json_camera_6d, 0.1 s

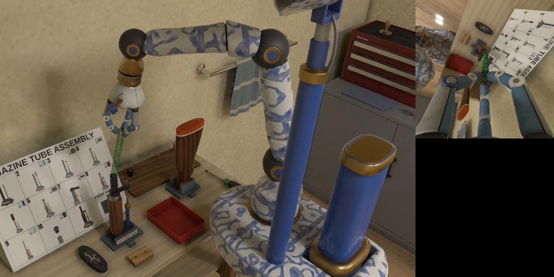R -231 -24 1244, -22 80 56, -69 -53 49, 11, tips 0 -14 146, 12 6 145, -12 6 145. Base. Camera 1095, 7 -84 -54
{"arm": {"position": [-0.231, -0.024, 1.244], "rotation": [-0.689, 0.275, -0.671, -0.690, -0.533, 0.490], "gripper": 0.011, "thumb": [0.000, -0.014, 0.146], "index": [0.012, 0.006, 0.145], "middle": [-0.012, 0.006, 0.145]}, "base": [0.000, 0.000, 0.000]}

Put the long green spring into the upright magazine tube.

{"arm": {"position": [-0.253, -0.023, 1.252], "rotation": [-0.700, 0.324, -0.636, -0.707, -0.441, 0.553], "gripper": 0.000, "thumb": [0.000, 0.005, 0.135], "index": [-0.011, -0.007, 0.128], "middle": [0.011, -0.007, 0.129]}, "base": [0.000, 0.000, 0.000]}
